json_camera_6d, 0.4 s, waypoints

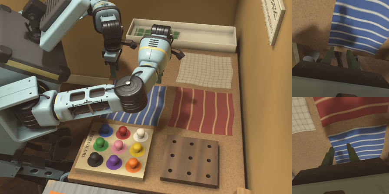R 58 -85 1331, 1 74 67, -17 67 -73, 40. L -133 -110 1360, 1 74 68, -18 67 -72, 40. Base. Camera 1730, -1 -74 -67
{"right": {"position": [0.058, -0.085, 1.331], "rotation": [0.985, 0.111, -0.130, -0.171, 0.665, -0.727], "gripper": 0.040}, "left": {"position": [-0.133, -0.110, 1.360], "rotation": [0.983, 0.118, -0.141, -0.184, 0.666, -0.723], "gripper": 0.040}, "base": [0.000, 0.000, 0.000]}

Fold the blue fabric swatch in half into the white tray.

{"right": {"position": [0.049, -0.003, 1.304], "rotation": [0.985, 0.109, -0.133, -0.172, 0.668, -0.724], "gripper": 0.045}, "left": {"position": [-0.144, -0.030, 1.337], "rotation": [0.983, 0.118, -0.143, -0.185, 0.659, -0.729], "gripper": 0.045}, "base": [0.000, 0.000, 0.000]}
